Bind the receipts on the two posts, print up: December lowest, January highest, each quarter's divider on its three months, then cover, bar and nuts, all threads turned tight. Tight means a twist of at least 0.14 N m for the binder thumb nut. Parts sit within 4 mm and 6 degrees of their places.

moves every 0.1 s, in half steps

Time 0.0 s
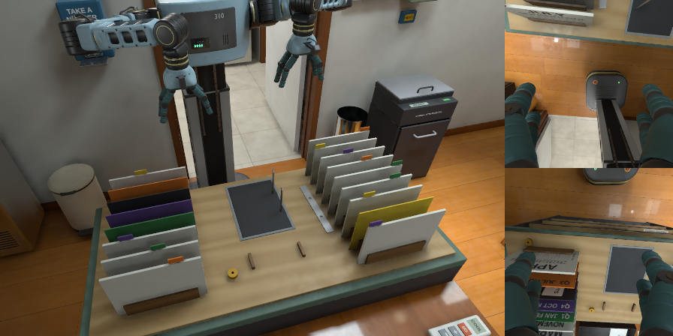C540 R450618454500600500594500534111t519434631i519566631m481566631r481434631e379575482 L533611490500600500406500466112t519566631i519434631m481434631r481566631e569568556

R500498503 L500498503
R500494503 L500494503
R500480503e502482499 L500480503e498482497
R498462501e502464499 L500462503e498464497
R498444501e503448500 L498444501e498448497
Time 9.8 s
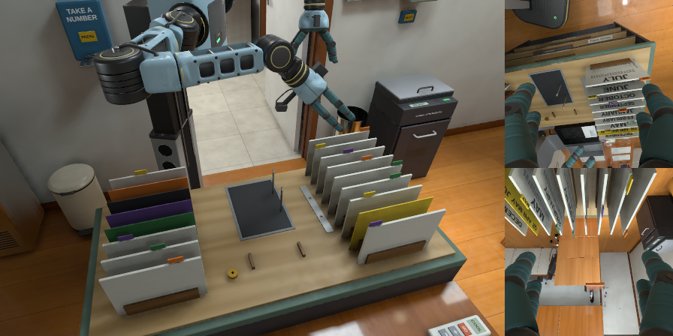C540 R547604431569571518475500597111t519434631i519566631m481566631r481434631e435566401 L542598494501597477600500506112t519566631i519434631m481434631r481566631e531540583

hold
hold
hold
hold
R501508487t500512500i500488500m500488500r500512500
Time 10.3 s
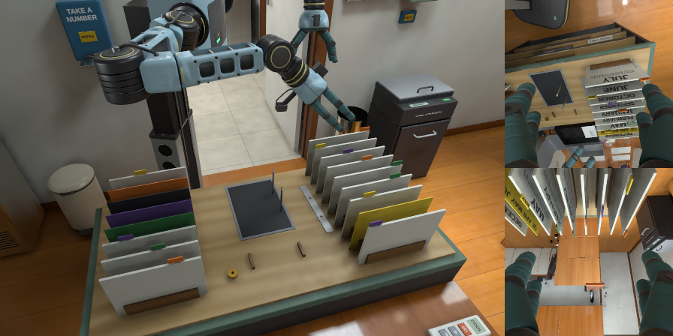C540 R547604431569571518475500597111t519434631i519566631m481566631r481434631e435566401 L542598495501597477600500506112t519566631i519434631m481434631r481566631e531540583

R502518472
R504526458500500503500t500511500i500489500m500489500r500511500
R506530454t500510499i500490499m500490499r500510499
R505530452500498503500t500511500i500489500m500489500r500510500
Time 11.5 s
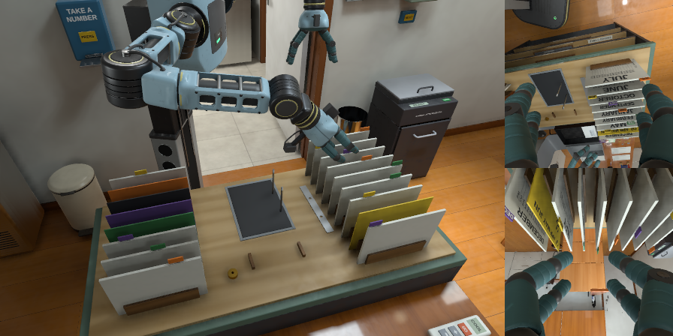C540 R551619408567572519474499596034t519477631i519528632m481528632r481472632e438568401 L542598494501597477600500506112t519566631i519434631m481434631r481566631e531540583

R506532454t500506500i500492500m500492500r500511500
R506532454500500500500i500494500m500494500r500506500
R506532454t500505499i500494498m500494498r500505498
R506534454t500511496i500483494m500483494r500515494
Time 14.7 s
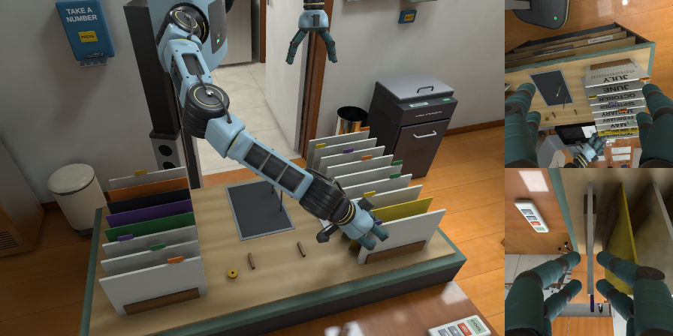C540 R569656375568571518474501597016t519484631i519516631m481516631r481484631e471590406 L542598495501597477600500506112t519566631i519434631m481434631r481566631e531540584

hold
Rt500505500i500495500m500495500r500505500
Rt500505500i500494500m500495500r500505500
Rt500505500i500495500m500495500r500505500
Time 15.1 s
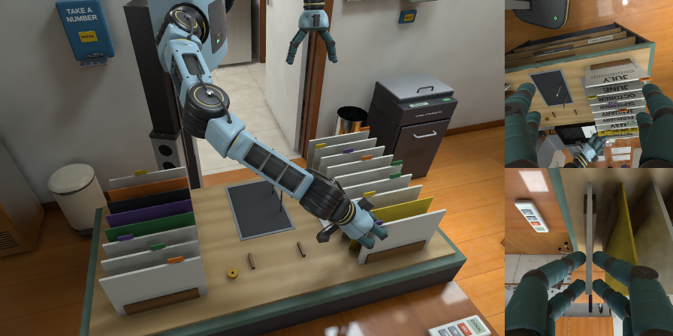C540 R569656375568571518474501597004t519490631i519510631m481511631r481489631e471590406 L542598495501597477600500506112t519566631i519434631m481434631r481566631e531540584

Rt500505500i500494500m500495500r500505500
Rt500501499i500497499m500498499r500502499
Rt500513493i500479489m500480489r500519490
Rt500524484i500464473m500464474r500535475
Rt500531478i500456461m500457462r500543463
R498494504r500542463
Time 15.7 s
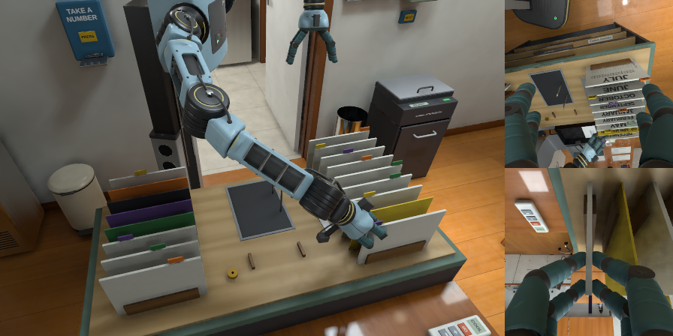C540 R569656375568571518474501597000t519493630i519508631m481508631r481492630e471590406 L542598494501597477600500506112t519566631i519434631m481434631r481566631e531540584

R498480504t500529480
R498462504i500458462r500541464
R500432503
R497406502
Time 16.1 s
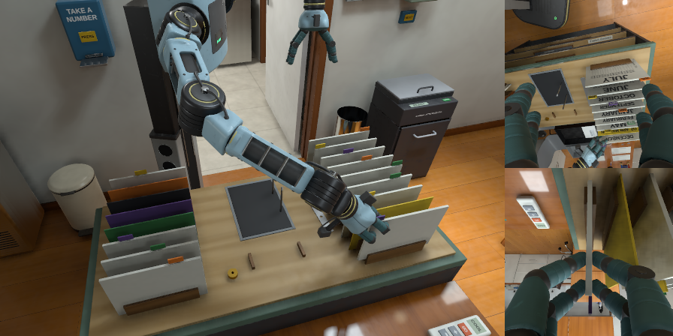C540 R569651375568571518474501597000t519493630i519508631m481507631r481492630e470587405 L542598494501597477600500506112t519566631i519434631m481434631r481566631e531540584

R497384502
R495372504
R498372504
R498380504
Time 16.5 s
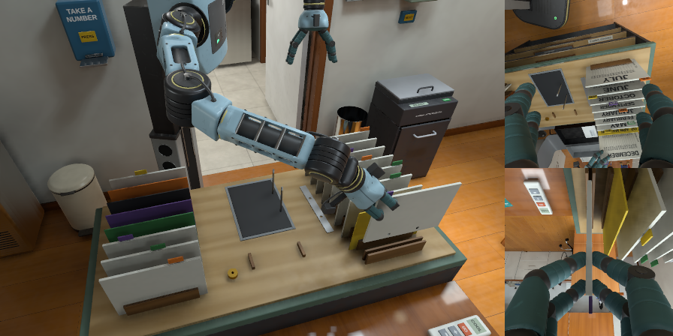C540 R569629375568571517474501597000t519493630i519508631m481507631r481492630e464579402 L542598495501597477600500506112t519566631i519434631m481434631r481566631e531540584

R498404504
R498428504
R498458504
hold
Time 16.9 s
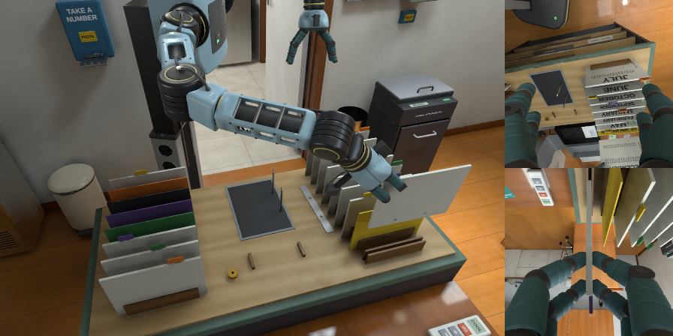C540 R569618375568571518474501597000t519493630i519508631m481507631r481492630e463576401 L542598495501597477600500506112t519566631i519434631m481434631r481566631e531540584

hold
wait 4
R499496506
hold
hold
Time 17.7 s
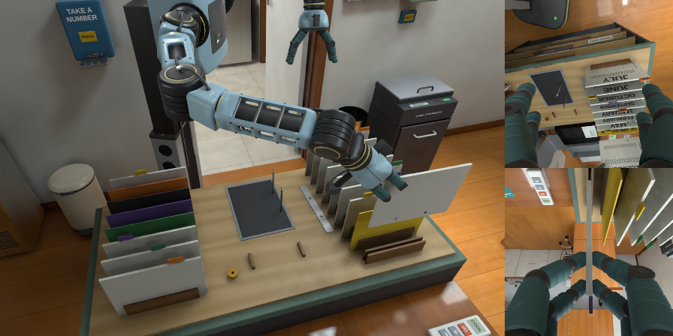C540 R569618375568571518474501597000t519493630i519508631m481507631r481492630e463576401 L542598495501597477600500506112t519566631i519434631m481434631r481566631e531540584

hold
hold
B497498501
B486493501
B472486500
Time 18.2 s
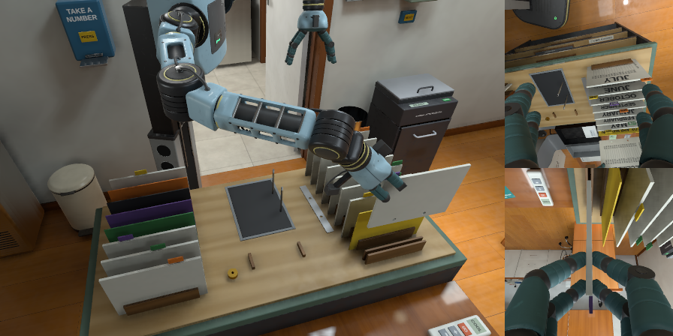C540 R567619375568572518474501597000t519493630i519508631m481507631r481492630e461576401 L540598494501597477600501506112t519566631i519434631m481434631r481566631e529540583

B459479500
B451475500
B449474500
B454477500
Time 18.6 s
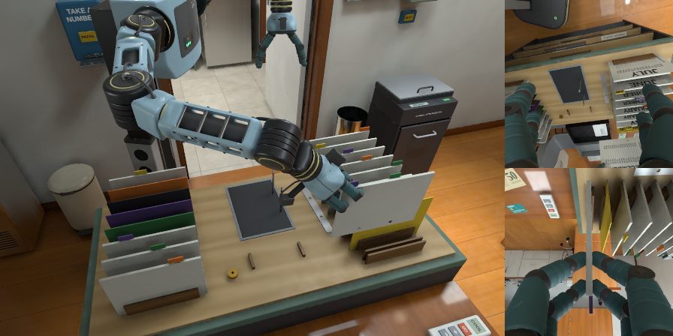C540 R546618368568571518474501597000t519493630i519508631m481507631r481492630e440575394 L519597487502597477600500506112t519566631i519434631m481434631r481566631e508540577

B464482500
B478489500
hold
hold
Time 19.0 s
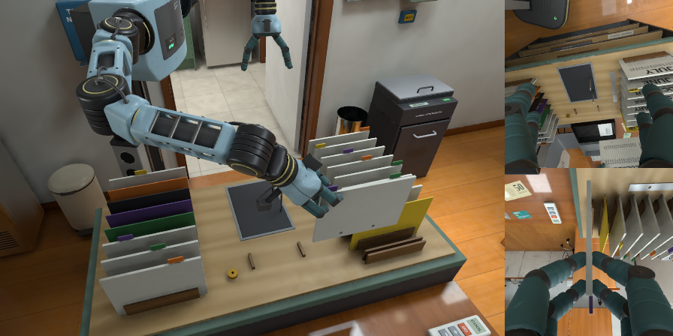C540 R535618365568571518474501597000t519493630i519508631m481507631r481492630e430576391 L508597484502597477600500506112t519566631i519434631m481434631r481566631e497540574

hold
hold
hold
Rt500528481i500458461m500459463r500541463
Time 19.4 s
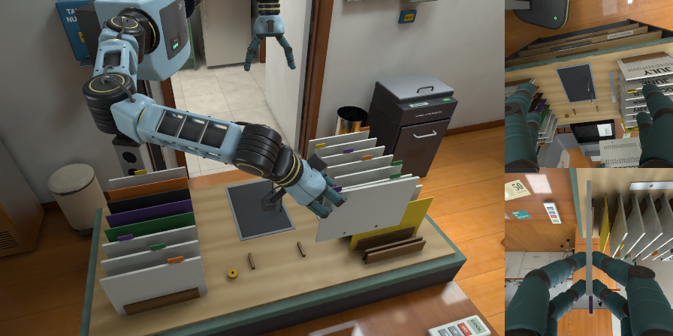C540 R536618365568571518474501597000t519493630i519508631m481507631r481492630e430576391 L509598484501597477600500506112t519566631i519434631m481434631r481566631e498540573

hold
hold
hold
R502490503505498496500
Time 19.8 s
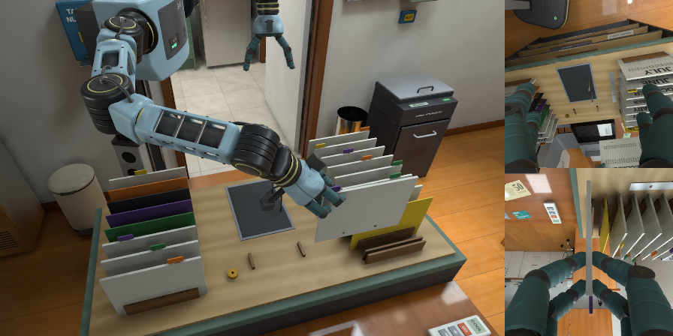C540 R536618365568571518474501597000t519493630i519508631m481507631r481492630e430576391 L509598484501597477600500506112t519566631i519434631m481434631r481566631e498540573

R500482500511496492500
R501472502520494483500
R506468505528494477500 L494498502
R509470513535494473500
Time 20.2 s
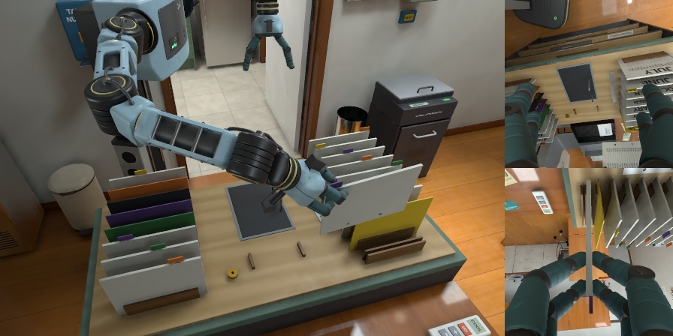C540 R537615365572564526471493596000t519493630i519508631m481507631r481492630e432576391 L509598484501597477600500506112t519566631i519434631m481434631r481566631e498540573

R511478522538496470500
R509486533538498468500
R506494543538500468500
R501504553538502468500
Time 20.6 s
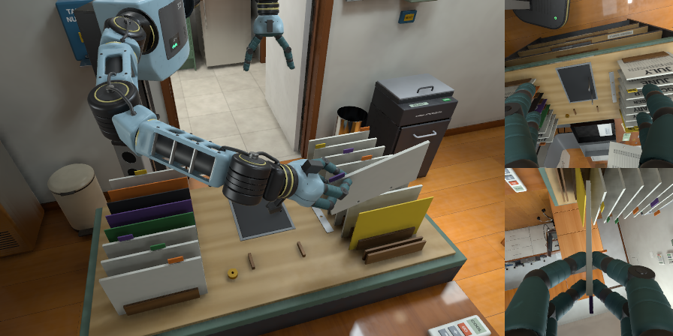C540 R540612371582541540467476591000t519493630i519508631m481507631r481492630e432580392 L509598484501597477600500506112t519566631i519434631m481434631r481566631e498540573

R500510562540504466500
R496516570541506468500
R495520575539508469500
R492522582541510471500
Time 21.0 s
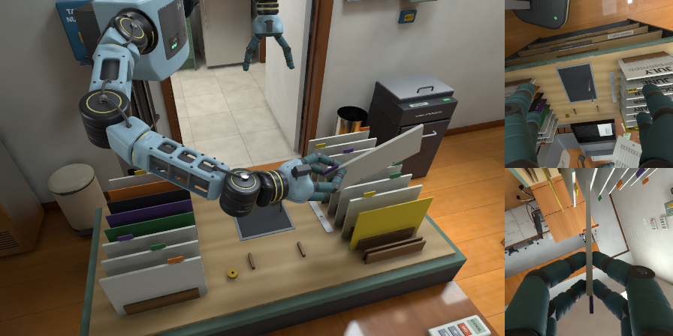C540 R540614382588517544465463586000t519493630i519508631m481507631r481492630e425584391 L509598484501597477600500506112t519566631i519434631m481434631r481566631e498540573

R489522587542512472500
R484522591542514472500
R479522594541516475500
R474520598541518478500
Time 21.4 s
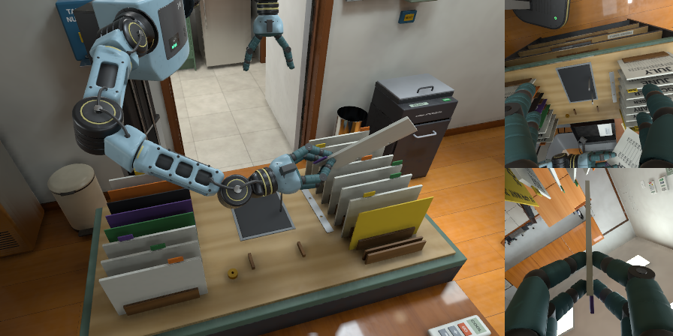C540 R538617395592496539465450579000t519493630i519508631m481507631r481493630e419589392 L509598484501597477600500506112t519566631i519434631m481434631r481566631e498540573

R468516599542518480500e468534511
R461512600542520482500
R455508599543522484500
R449504596543524488500
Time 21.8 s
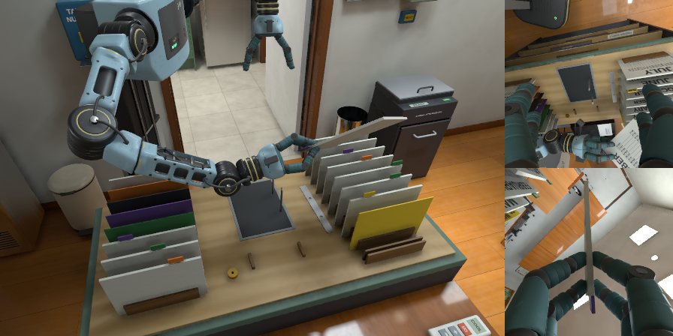C540 R532620412595478523468434568000t519493630i519508631m481508631r481493630e413594394 L509598484501597477600500506112t519566631i519434631m481434631r481566631e498540573

R443498593543526491500
R434496587541526495500
R428496581540528498500
R421502575540528501500
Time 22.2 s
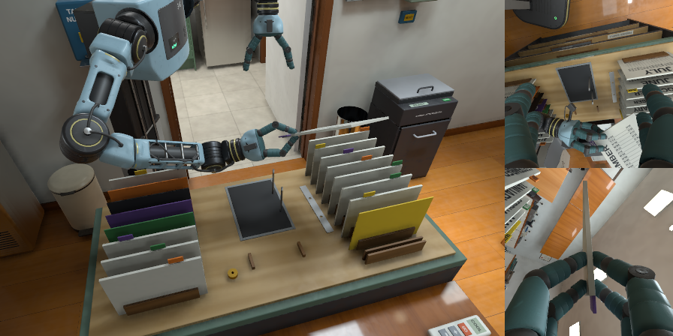C540 R521620426596473501477419554000t519493630i519508631m481508631r481493630e405601398 L509598484501597477600500506112t519566631i519434631m481434631r481566631e498540573

R414508569540528504500e453538534
R408518561539530506500t500527482
R405530556537530508500
R403548550536530509500
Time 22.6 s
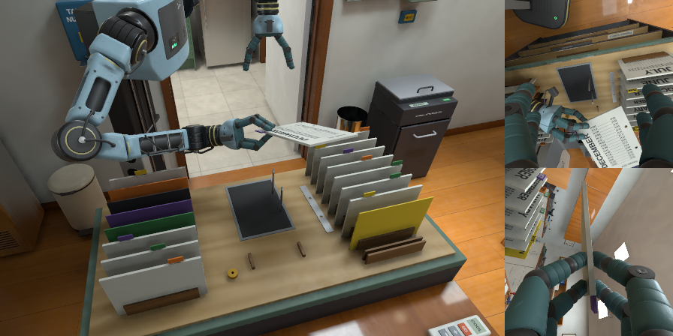C540 R506624435596480479489408537000t519493630i519508631m481508631r481493630e397607404 L509598484501597477600500506112t519566631i519434631m481434631r481566631e498540573

R400566545534532510500
R402582541533530511500
R406594538530530511500
R416598534524526510500
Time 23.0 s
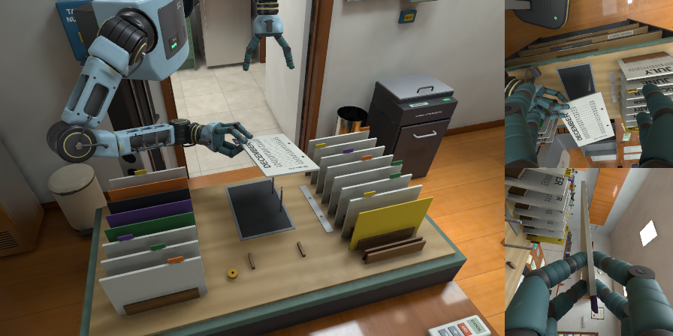C540 R490638441591493460501402520000t519493630i519508631m481508631r481493630e387614415 L509598484501597477600500506112t519566631i519434631m481434631r481566631e498540573

R429594529519524506500
R452580520512516503500e489526543
R475562513
R490538507
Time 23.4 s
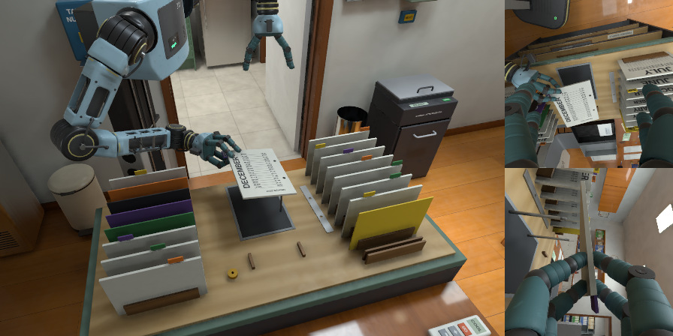C540 R482651443587498451505401513000t519493630i519508631m481508631r481493630e383619423 L509598484501597477600500506112t519566631i519434631m481434631r481566631e498540573

hold
hold
hold
hold
hold
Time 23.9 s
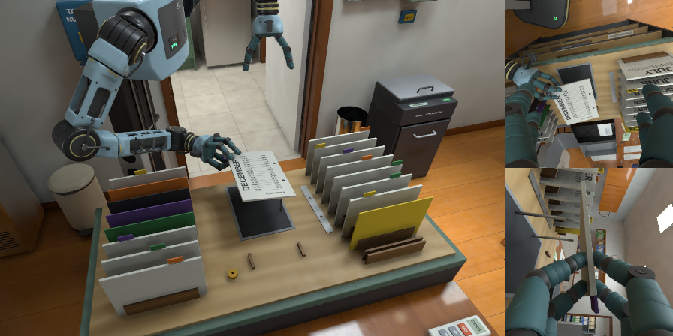C540 R482652443587498451505401512000t519493630i519508631m481508631r481493630e384620424 L509598484501597477600500506112t519566631i519434631m481434631r481566631e498540573

R498498501
R497500500
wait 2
R498498501
Rt500526483i500457460m500458462
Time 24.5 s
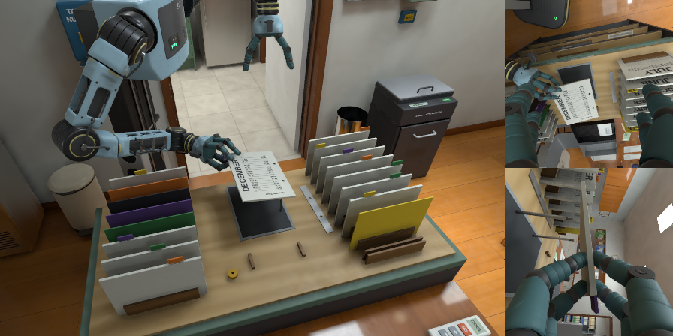C540 R482652443587498451505401512000t519493630i519508631m481508631r481493630e384620424 L509598484501597477600500506112t519566631i519434631m481434631r481566631e498540573

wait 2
R497498502500502503500
R498500504500502507500
R498504504
R498510504500502503500
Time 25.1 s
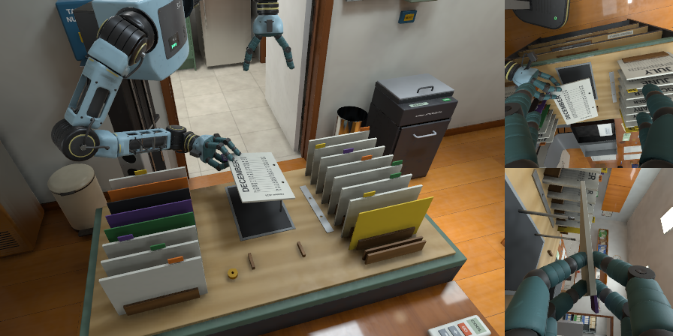C540 R482653443587501451508401512000t519493630i519508631m481508631r481493630e383620424 L509598484501597477600500506112t519566631i519434631m481434631r481566631e498540573

R498512501
R498510501
R498510501
R497512502
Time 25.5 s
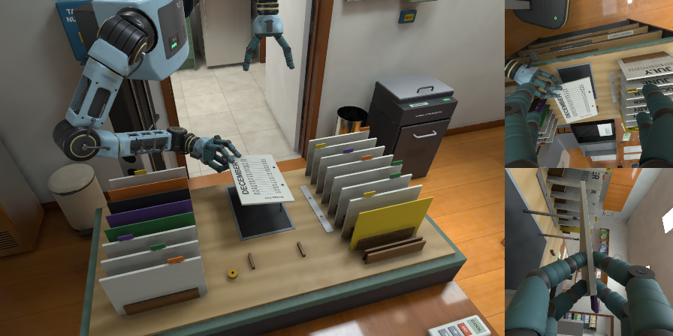C540 R482655443587501450508401512000t519493630i519508631m481508631r481493630e383621425 L509598484501597477600500506112t519566631i519434631m481434631r481566631e498540573

R497524502
R497536502
R498546504
R498552504
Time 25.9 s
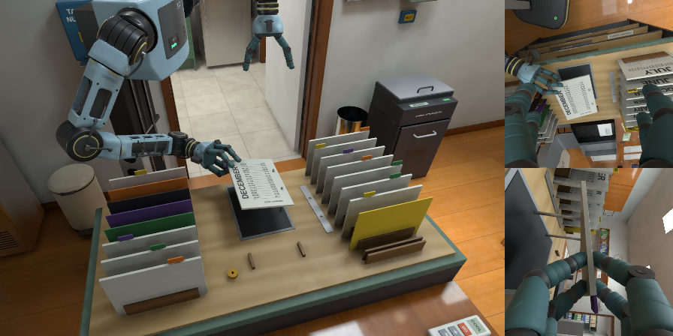C540 R482660443587501450508401512000t519493630i519508631m481508631r481493630e384622427 L509598484501597477600500506112t519566631i519434631m481434631r481566631e498540573

R497556502
R498556501
R498552501
R498544501
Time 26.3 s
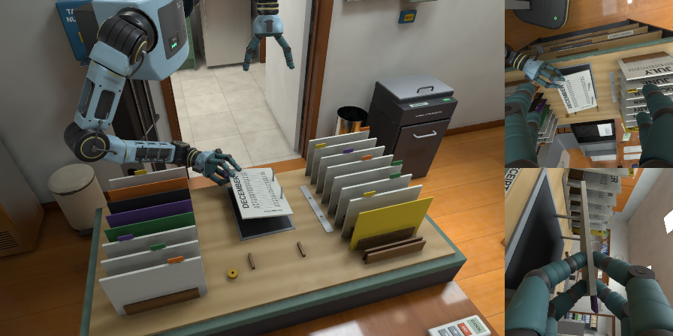C540 R482670443587501450508401512000t519493630i519508631m481508631r481493630e387626430 L509598484501597477600500506112t519566631i519434631m481434631r481566631e498540573

R498528501
hold
hold
hold
